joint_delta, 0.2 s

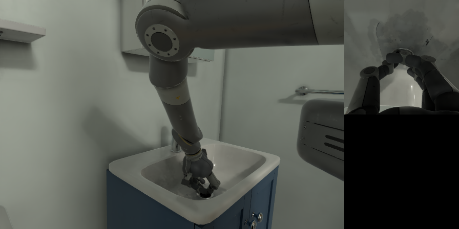R joints -65 85 -48 93 51 27 -55, 624 157 732, 33 -35 -88, 69 72 -3, 15, tips 0 -20 176, 30 -21 141, 0 18 178, -30 28 178. Torso joints 840. Camera -112 365 1132, 99 -9 -15, -9 -100 4

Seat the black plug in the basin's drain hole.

R511511512488510492499485t500504501i500500500m500488497r500500500 T499
